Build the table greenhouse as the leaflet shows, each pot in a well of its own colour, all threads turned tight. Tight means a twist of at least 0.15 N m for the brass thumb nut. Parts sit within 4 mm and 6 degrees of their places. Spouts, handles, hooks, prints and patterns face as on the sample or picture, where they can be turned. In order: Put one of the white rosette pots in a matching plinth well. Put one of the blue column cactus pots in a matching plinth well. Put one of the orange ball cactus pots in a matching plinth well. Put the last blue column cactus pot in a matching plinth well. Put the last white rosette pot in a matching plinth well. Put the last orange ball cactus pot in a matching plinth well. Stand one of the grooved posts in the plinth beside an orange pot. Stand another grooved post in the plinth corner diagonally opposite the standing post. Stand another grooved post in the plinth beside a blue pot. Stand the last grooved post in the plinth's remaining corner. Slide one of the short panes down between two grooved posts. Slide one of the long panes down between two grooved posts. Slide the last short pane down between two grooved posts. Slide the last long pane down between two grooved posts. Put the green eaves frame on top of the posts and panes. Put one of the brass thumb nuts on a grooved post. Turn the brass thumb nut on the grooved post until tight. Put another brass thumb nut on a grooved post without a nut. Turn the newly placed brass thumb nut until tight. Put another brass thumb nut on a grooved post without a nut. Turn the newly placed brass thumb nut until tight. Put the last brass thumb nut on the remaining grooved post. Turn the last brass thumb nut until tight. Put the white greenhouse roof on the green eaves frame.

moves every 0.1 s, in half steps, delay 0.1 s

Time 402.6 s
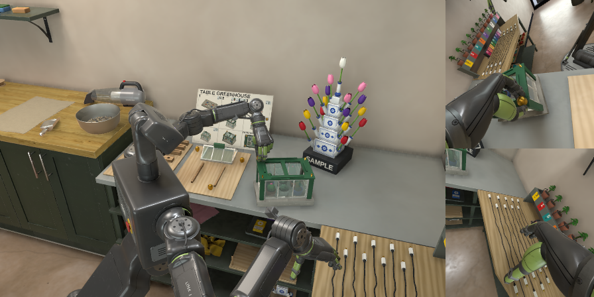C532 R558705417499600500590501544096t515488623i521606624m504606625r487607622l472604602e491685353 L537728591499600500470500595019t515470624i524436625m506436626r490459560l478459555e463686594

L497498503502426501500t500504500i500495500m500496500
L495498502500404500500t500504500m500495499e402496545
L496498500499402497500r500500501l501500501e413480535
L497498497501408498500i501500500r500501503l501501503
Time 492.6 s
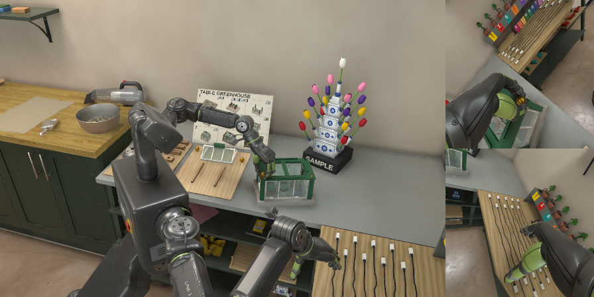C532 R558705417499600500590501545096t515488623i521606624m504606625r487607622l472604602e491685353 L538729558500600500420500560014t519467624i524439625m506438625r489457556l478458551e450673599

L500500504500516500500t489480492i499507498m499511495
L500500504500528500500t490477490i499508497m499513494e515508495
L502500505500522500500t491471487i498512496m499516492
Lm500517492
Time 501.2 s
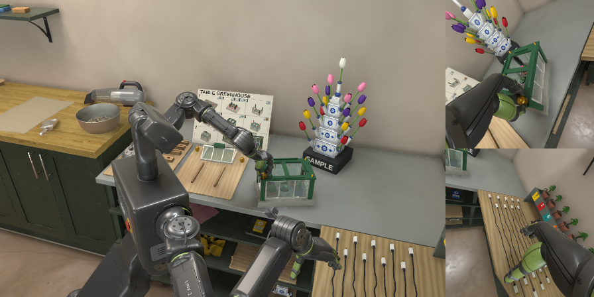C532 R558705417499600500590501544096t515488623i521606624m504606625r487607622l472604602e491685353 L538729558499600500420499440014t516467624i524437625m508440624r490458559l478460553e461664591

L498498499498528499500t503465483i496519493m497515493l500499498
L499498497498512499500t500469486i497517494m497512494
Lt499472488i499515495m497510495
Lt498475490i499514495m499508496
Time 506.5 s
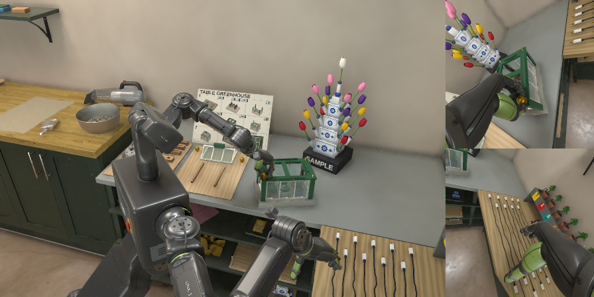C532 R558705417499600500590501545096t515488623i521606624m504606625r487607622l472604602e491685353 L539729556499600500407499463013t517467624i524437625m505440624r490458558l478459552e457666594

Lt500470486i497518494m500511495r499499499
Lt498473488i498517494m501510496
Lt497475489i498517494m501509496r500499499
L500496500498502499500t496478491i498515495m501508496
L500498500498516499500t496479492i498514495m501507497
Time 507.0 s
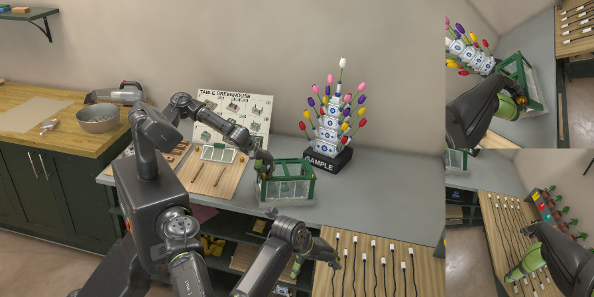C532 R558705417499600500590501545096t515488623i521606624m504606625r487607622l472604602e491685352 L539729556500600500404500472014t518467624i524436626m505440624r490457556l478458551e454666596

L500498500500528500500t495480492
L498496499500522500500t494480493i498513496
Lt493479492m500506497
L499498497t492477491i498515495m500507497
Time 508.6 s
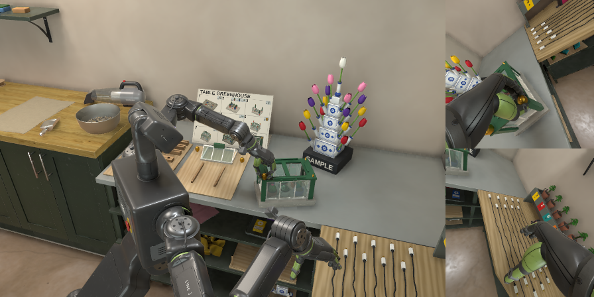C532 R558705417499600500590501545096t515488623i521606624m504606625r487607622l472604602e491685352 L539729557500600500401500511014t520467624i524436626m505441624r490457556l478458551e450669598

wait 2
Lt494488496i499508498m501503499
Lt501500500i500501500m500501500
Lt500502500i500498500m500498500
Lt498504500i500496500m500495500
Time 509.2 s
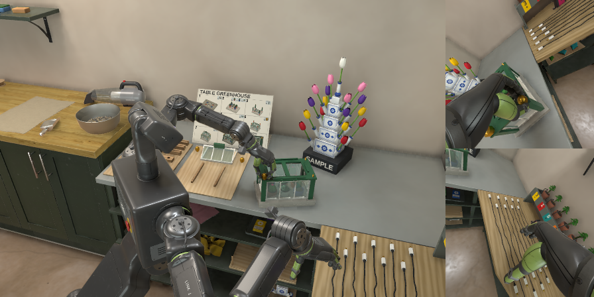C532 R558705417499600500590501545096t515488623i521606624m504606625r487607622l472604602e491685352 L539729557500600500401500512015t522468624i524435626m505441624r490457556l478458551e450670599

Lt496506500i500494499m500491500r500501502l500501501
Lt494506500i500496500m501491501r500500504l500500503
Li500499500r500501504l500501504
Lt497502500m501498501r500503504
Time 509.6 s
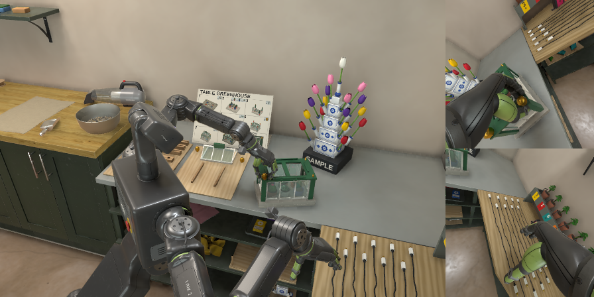C532 R558705417499600500590501544096t515488623i521606624m504606625r487607622l472604602e491685352 L539729556500600500401500513029t517475624i524430626m505432625r490457559l478459553e450670599

Lr500503504l501502504
Lt499500500r500501505
Ll501501503
Lr500500502
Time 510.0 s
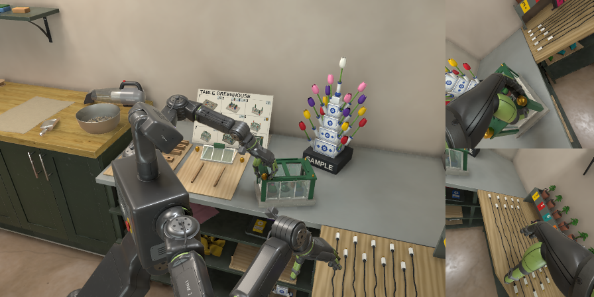C532 R558705417499600500590501544096t515488623i521606624m504606625r487607622l472604602e491685352 L539729556500600500401500513030t515476624i524431626m506431626r490460564l479461558e450670599

Lr500500501l500500501
L497490501l500500501e499490497
L497476501e497484497
L497458501e495480496
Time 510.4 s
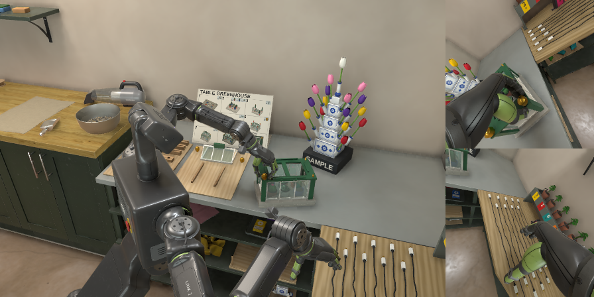C532 R558705417499600500590501545096t515488623i521606624m504606625r487607622l472604602e491685353 L539727556500600500401500513030t515476624i524431626m506431626r490460566l479461559e450668598

L497444501
L496442500
L496450500
L497468501
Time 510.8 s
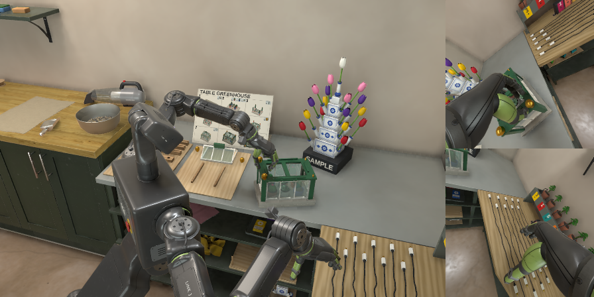C532 R558705417499600500590501544096t515488623i521606624m504606625r487607622l472604602e491685353 L539717556500600500401500513030t515476624i524431626m506431626r490460566l479461560e449665598

L497484501
hold
hold
hold
B503499502
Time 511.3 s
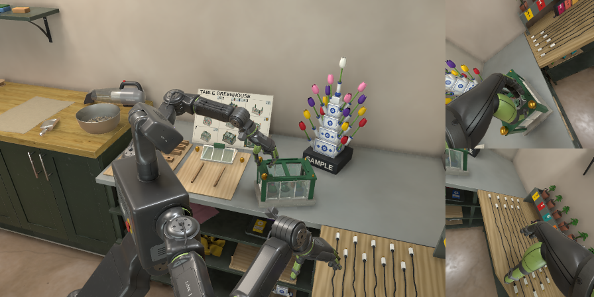C532 R558705417499600500590501545096t515488623i521606624m504606625r487607622l472604602e491685353 L539714556500600500401500513030t515476624i524431626m506431626r490460566l479461560e448663597

B510497507
B522494514
B533491520
B543489526
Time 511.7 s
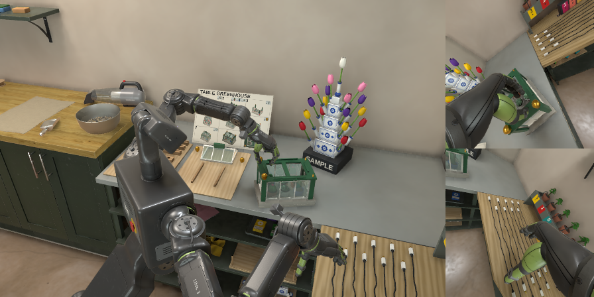C532 R564704421500600500588500547096t515488623i521606624m504606625r487607622l472604602e498685355 L541713560500600501400500510030t515476624i524431626m506431626r490460566l479461560e450663598

B550487532
B555486535
L497498501 B558485536
B558485537
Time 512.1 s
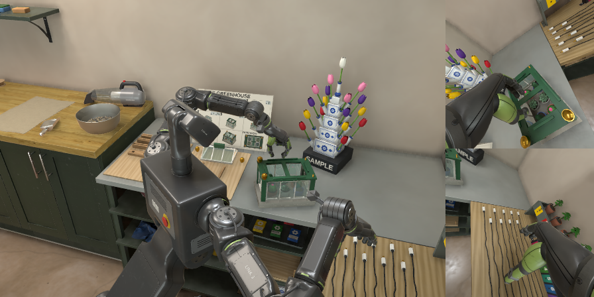C532 R596705442499600500583500556096t515488623i521606624m504606625r487607622l472604602e539685370 L558714578500600500400500499030t515476624i524431626m506431626r490460566l479461560e463663606

B556486536
B551487532
B544489528
B536491523
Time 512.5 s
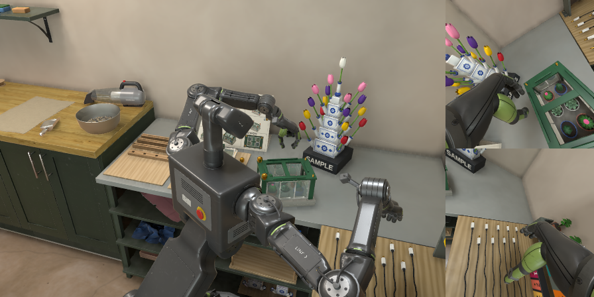C532 R622705464499600500576501564096t515488623i521606624m504606625r487607622l472604602e571685386 L570715595499600500401499489030t515476624i524431626m506431626r490460566l479461560e472663613

B526493517
B514496509
hold
hold
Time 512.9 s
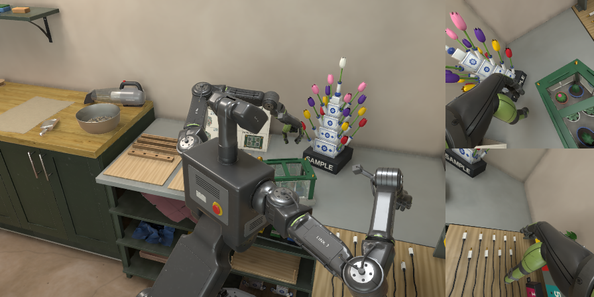C532 R629705472499600500574501567096t515488623i521606624m504606625r487607622l472604602e581685392 L573714601499600500401499486030t515476624i524431626m506431626r490460566l479461560e474663616

hold
hold
hold
hold
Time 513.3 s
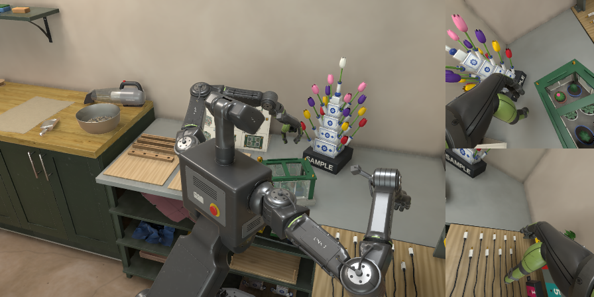C532 R628705471499600500574500567096t515488623i521606624m504606625r487607622l472604602e581685392 L572714600500600500401500486030t515476624i524431626m506431626r490460566l479461560e474663616

hold
hold
hold
L483508510t500501500i500499500m500499500
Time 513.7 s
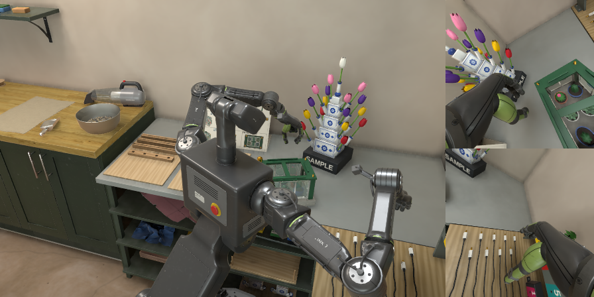C532 R628705472499600500574501567096t515488623i521606624m504606625r487607622l472604602e581685392 L573714601500600500401500486030t515476624i524431626m506431626r490460566l479461560e475663616

L469518522500502500500
L452530536500504500500
L437540545500504500500
L427548549500506500500
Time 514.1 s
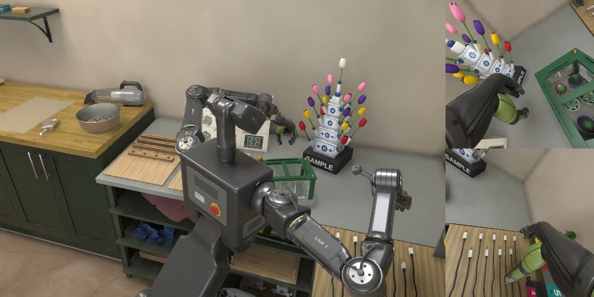C532 R628705472499600500574501567096t515488623i521606624m504606625r487607622l472604602e581685392 L564721607500600500401500488032t515476624i524430626m506430626r490460566l479461560e465669618

L421552553500506500500e419536500
L420552555500506500500e422536495
L420550555500506500500e424532489
L420552555500506500500
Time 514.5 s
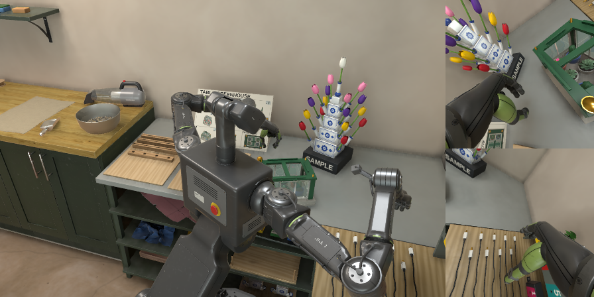C532 R628705472499600500574501567096t515488623i521606624m504606625r487607622l472604602e581685392 L547732619500600500400500493032t515477624i524430626m506430626r490460566l479461560e447677617

L422552556500506500500
L422554556500506500500
L425554555500506500500
L431556549
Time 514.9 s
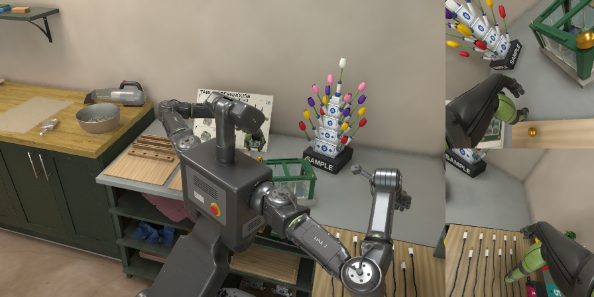C532 R628705472499600500574501567096t515488623i521606624m504606625r487607622l472604602e581685392 L530744631500600500400500497032t515477624i524430626m506430626r490460566l479461560e434684613

L443554543500504500500
L459548530
L475538518
L490520509
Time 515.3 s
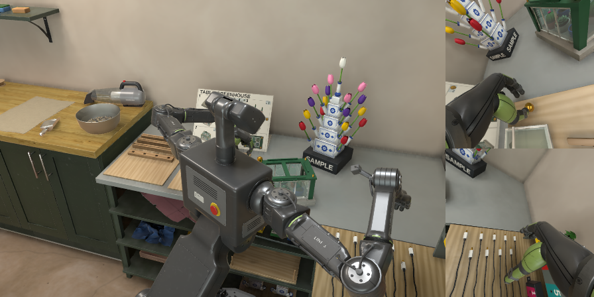C532 R628705472499600500574501567096t515488623i521606624m504606625r487607622l472604602e581685392 L520755637500600500400500499032t515477624i524430626m506430626r490460566l479461560e430687611

hold
L500498500
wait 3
L503498499
hold
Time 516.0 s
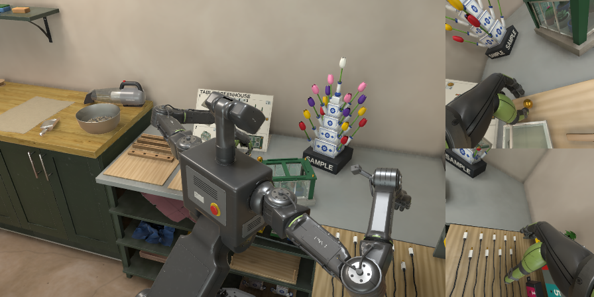C532 R628705472499600500574501567096t515488623i521606624m504606625r487607622l472604602e581685392 L520755638500600500400500499032t515477624i524430626m506430626r490460566l479461560e430687611

L503498499500502500500
hold
hold
hold
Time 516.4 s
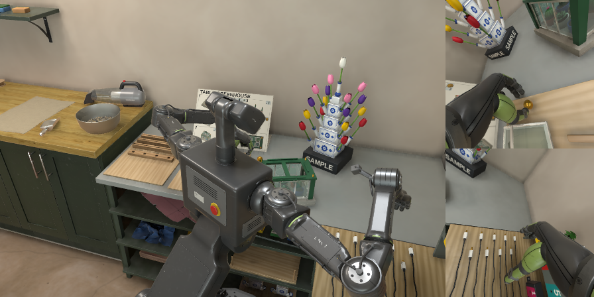C532 R628705472499600500574501567096t515488623i521606624m504606625r487607622l472604602e581685392 L520755638500600500400500499032t515477624i524430626m506430626r490460566l479461560e430687611

L497514501
L495530502499498502500
L496536500
L500532500
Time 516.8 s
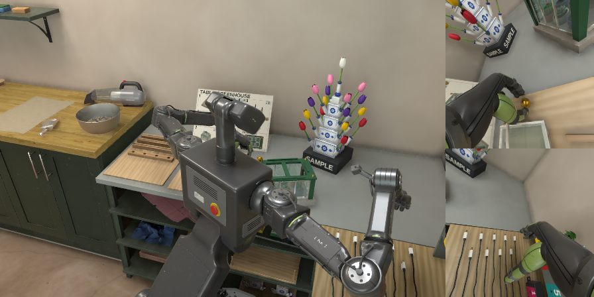C532 R628705472499600500574501567096t515488623i521606624m504606625r487607622l472604602e581685392 L520760638499600499400499499032t515477624i524430626m506430626r490460566l479461560e431688612

L500520500
hold
hold
hold
Lt500495500i500506500m500506500
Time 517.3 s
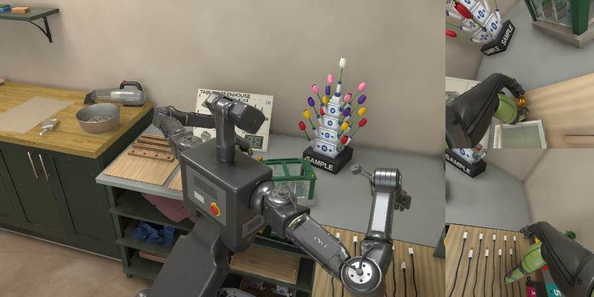C532 R628705472499600500574501567096t515488623i521606624m504606625r487607622l472604602e581685392 L520763638499600499400499499032t515477624i524430626m506430626r490460566l479461560e432689612

hold
Li500506500m500506500
Lt500496501i500506500m500506500
Lt500497501i500506500m500506500
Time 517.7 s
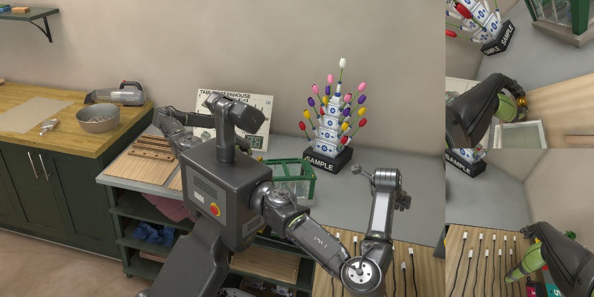C532 R628705472499600500574501567096t515488623i521606624m504606625r487607622l472604602e581685392 L520763638499600499400499499021t515472624i524436626m506436626r490460566l479461560e432689612

Lt500501500i500502500m500506500
Lt500495499i500503499m500502499
Lt501490497i499504498m500502498r500500499l500500499
Lt501486496i499505498m500503497r500500497l501500497
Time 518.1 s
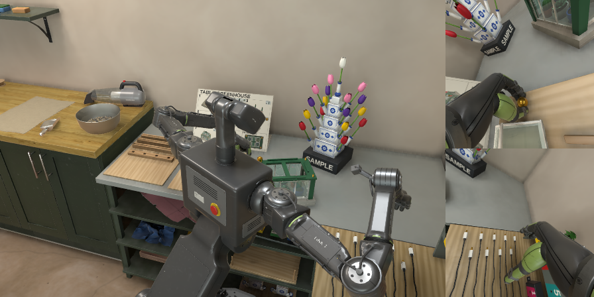C532 R628705472499600500574501567096t515488623i521606624m504606625r487607622l472604602e581685392 L520763638499600499400499499018t515472625i524439626m506440626r490460566l478461559e432689612

Lt501489497m500503498
L500488500t500491498r500500497l501499497
L500470500m500505498r500500497l501500498
L508448497500498500500l500500498e494484498
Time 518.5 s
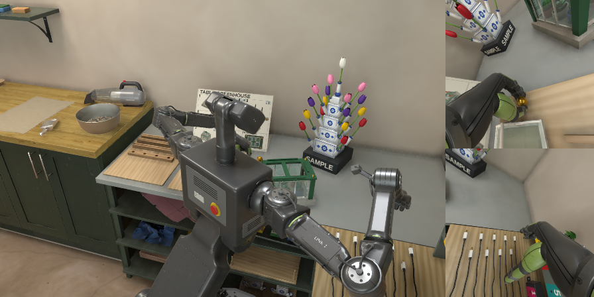C532 R628705472499600500574501567096t515488623i521606624m504606625r487607622l472604602e581685392 L520761638499600499400499499017t515470624i524439626m506439625r490460562l479460556e431688612

Re498500499 L518430493500494500500r500500497l500500498e499482497
L535422489500486500500t501490497l500500498e509480504
L555424482500476500500t501489497i499506498r500499497l500499498e526478511
L576428476501470498500t501488497i499507498m500505498l500499498e540472517
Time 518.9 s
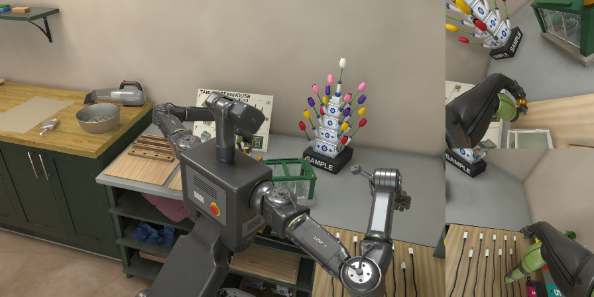C532 R628705472500600500574500567096t515488623i521606624m504606625r487607622l472604602e581685392 L527745636499600500401499488016t515470624i524439625m506439625r490460559l479460553e433684613

L582444470500466500500m500506498e554472521
L583454468500462500500r499499498l500499499e565470521
L580462465501460498500t502488497l500499499e575468519
L576468460501462498500e581468515
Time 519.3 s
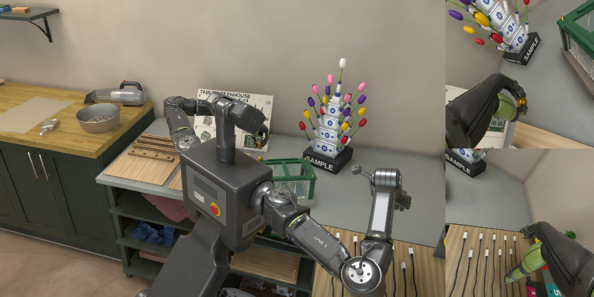C532 R628705472499600500574501567096t515488623i521606624m504606625r487607622l472604602e581685392 L543736630499600500406499466016t515470624i524439625m506439625r490459557l478459552e443679616

L573470457499462497500r500498499
L571470452498462499500
L563472449498462499500
L559470447501464498500
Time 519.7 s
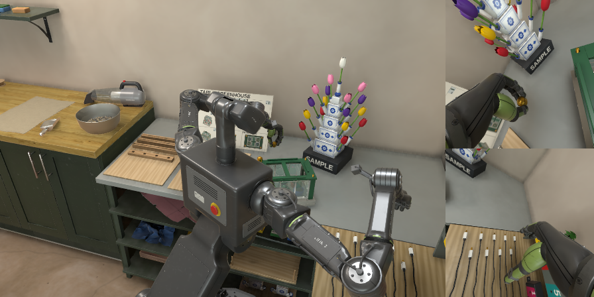C532 R628705472499600500574501567096t515488623i521606624m504606625r487607622l472604602e581685392 L561729619500600500421500438016t516470624i524439625m506440625r490457556l478458551e466671619

L557470442501464498500e596464484
L554470440498462499500e599464477
L549472436498462499500e598466470
L546472433498464499500e596468463
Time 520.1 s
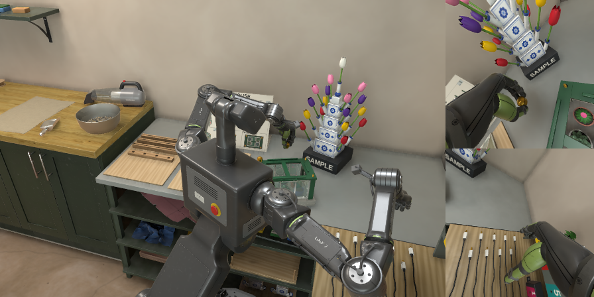C532 R629705472499600500574501567096t515488623i521606624m504606625r487607622l472604602e581685392 L573723606500600500441500419016t516470624i524439625m506440625r490457556l478458551e487664614

L542472433500464500500
L539470430500464500500
L534472425500464500500
L531472422498462499500
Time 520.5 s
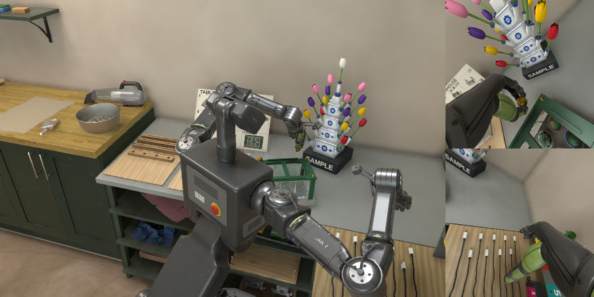C532 R629705472499600500574501567096t515488623i521606624m504606625r487607622l472604602e581685392 L582717591500600501465501406016t516470624i524439625m506440625r490457556l478458551e506659604

L529472421498462499500e577480431
L526476418500464500500e573484427
L522484414500464500500e572492422
L518498416499466502500e564504425
